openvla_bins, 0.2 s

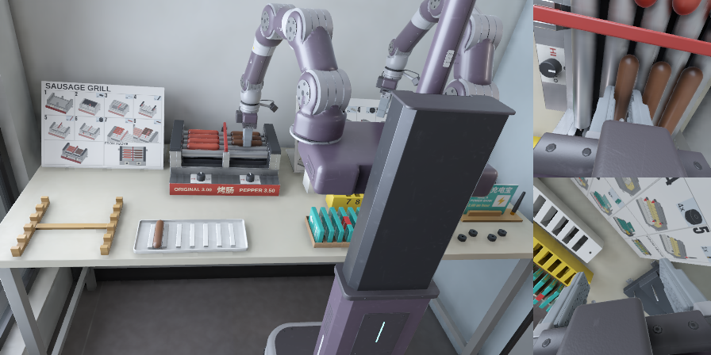R 431 -254 1436, -10 84 54, 39 -46 79, 94. L -72 -132 1415, -10 84 53, -12 -54 83, 21. Base. Camera 1610, 10 -84 -53

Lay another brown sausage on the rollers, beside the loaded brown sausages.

128 128 128 128 128 128 255 128 128 129 128 128 128 98 128 128 128
